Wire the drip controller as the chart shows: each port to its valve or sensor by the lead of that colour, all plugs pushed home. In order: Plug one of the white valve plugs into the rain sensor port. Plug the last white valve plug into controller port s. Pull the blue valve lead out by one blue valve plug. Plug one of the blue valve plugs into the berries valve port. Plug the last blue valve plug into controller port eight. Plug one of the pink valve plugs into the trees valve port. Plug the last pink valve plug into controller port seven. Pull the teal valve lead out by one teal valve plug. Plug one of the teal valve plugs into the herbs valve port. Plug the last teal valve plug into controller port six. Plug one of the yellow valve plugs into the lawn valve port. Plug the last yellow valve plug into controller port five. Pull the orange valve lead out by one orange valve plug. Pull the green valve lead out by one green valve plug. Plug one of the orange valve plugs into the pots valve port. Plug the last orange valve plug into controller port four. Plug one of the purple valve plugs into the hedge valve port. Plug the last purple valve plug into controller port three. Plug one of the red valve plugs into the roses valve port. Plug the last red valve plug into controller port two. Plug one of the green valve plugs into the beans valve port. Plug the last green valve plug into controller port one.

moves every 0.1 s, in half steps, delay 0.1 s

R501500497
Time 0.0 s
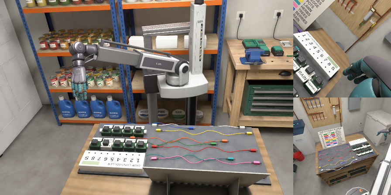C533 R408663523500600500509500400093t515490622i521603619m504605623r487605619l472601598e422623563

Rm500499500
Ri498500500m500485501r500493502l500498501
Ri496500500m500461494r500464501l501481507
Ri495500500m501442477r501442485l504457503
Rm502448466r503438464l509439482
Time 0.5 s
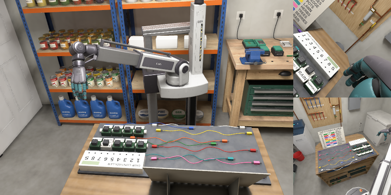C533 R408663523500600500509500400091t515490622i519603619m504589624r487595622l472597601e422623563

Rm502469470r504460461l509451468
Ri499500500m501488483r503483471l507473470
Rm501497493r501497489l503492483
Rm500499497r500499495
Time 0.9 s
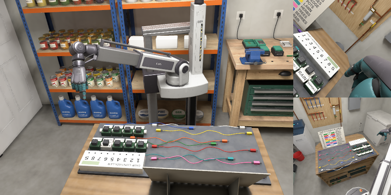C533 R408663523500600500509500400065t515490622i516603619m506537590r491533584l480535578e422623563

Rr500499497 B498498500
Rl501500498 B493493500
Rl501500499 B487485500
B481477500
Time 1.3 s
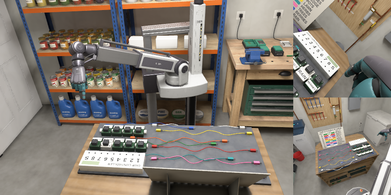C533 R407663524500600501509501400065t515490622i516603619m506537587r491532579l482532571e420623564

B475471500
B470466499
B467462499
B464459500
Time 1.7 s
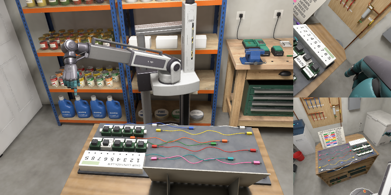C533 R395663533500600500509500400065t515490622i516603619m506537587r491532579l482532571e408623573

B463458500
B463458500
B465460500
B468464500
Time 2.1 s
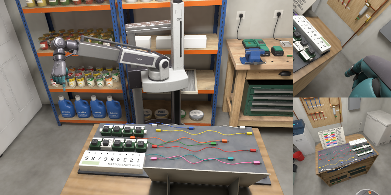C533 R376663547500600500508500400065t515490622i516603619m506537587r491532579l482532571e389623587

B473469499
B478474499
B484481500
B490489500
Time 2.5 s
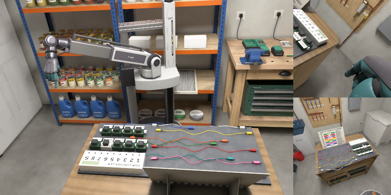C533 R360663558500600500508500400065t515490622i516603619m506537587r491532579l482532571e375623597

hold
hold
hold
hold
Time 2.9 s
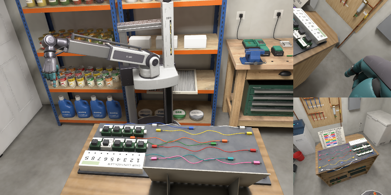C533 R359663560500600500508500400065t515490622i516603619m506537587r491532579l482532571e372623599

hold
hold
hold
R519502493499500504500t500501500i500499500
R542506487501502508500t500505500i500496501
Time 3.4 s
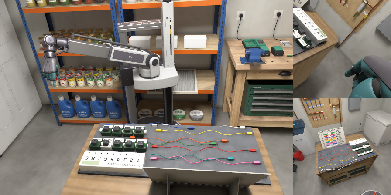C533 R358663560500600500508500400065t515490622i516603619m506537587r491532579l482532571e372623600

R574510482500502513500t500508500i500493502
R596512476501504515500t500510500i499491503
R608514474502504516500t500511500
R609514472502504516500t500511500i500494501
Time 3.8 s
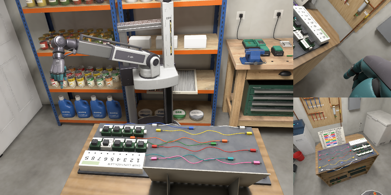C533 R371665557492600500507501400054t515498622i516597621m506537587r491532579l482532571e388625598

R609514472501502515500t500511500i500494501
R609516472501502515500t500510500i500492501
R609516474500502517500t500507500i500492501
R609514474500504517500t500506500i500491501
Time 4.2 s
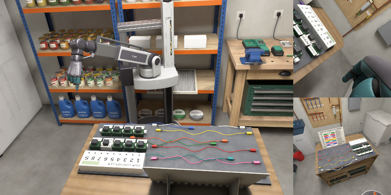C533 R394668552480598502504502400037t515510622i515588622m506537587r491532579l482532571e414629595

R607514472501504515500i500490501
R607516472501502515500t500504500i500489500
R607516472501502515500t500504500i500490500
R607516472501502515500t500506500i500494500
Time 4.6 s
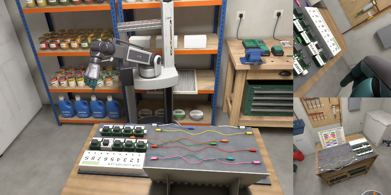C533 R416671547469595502501503400025t515517622i515577623m506536587r491532579l482532571e440633592

R607516472501502515500t500506500i500496500
R607518472499504515500t500506500
R607518472499504515500t500503499i500492499r500500499
R605516473501502515500t501514495i502482496m500498496r500499496l501499497
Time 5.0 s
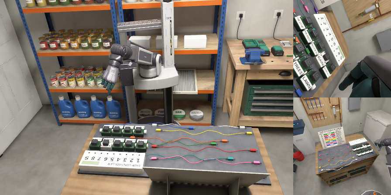C533 R439674542458591503498503400015t515523622i515570623m506536587r491532579l482532571e464638589

R605516473501502515500t500502500i500501500m500500501r500500499l501500500
R605516473502502516500m500500501l500500501
R607518472502504516500
R605518473501504515500
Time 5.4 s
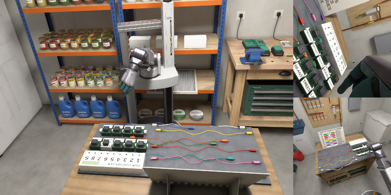C533 R461677537447585505496503400007t515529621i516565622m506536586r491531578l482532570e486643585

R605520473501502515500
R605522473501502515500
R603528474501502515500
R599534473501502515500
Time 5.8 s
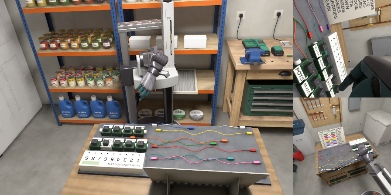C533 R483681532437578506493502400011t515527622i515569623m506536587r491532578l481532570e509648579

R592548473501504515500
R580564475501504515500
R552584484501502515500
R520596491501502515500
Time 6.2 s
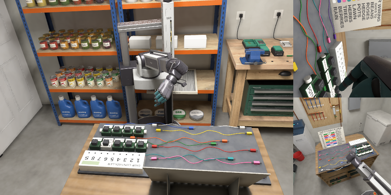C533 R503690527429570508490501401011t515527622i515569623m506536587r491532578l481532570e530658573

R490594495501502515500
R472584499501502515500
R469562503500502513500
R477540502501502508500
